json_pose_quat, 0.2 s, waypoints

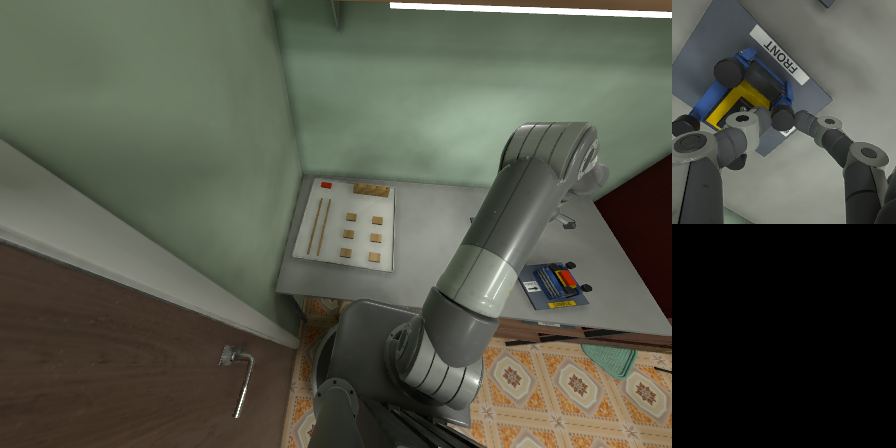R 579 -366 111, 0 0 -100, -80 60 0, 19, tips 0 -24 177, 30 125 157, 0 19 178, -30 125 157. Base. Camera 8 173 835, 52 13 -85, 24 -97 0
{"arm": {"position": [0.579, -0.366, 0.111], "rotation": [0.001, 0.447, -0.894, -0.002], "gripper": 0.019, "thumb": [0.000, -0.024, 0.177], "index": [0.030, 0.125, 0.157], "middle": [0.000, 0.019, 0.178], "ring": [-0.030, 0.125, 0.157]}, "base": [0.000, 0.000, 0.000]}

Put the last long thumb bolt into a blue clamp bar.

{"arm": {"position": [0.579, -0.366, 0.113], "rotation": [0.001, 0.440, -0.898, -0.002], "gripper": 0.004, "thumb": [0.000, -0.009, 0.171], "index": [0.030, 0.127, 0.156], "middle": [0.000, 0.006, 0.173], "ring": [-0.030, 0.127, 0.155]}}
